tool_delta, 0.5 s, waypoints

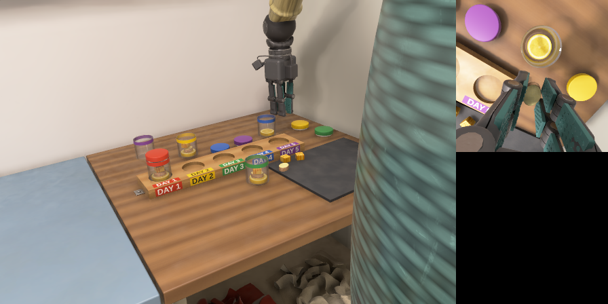R 131 351 1106, 0 100 0, 72 0 70, 20. Base. Camera 447, -3 40 92, 100 8 0

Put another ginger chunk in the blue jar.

R557496515500501500499 B500500500
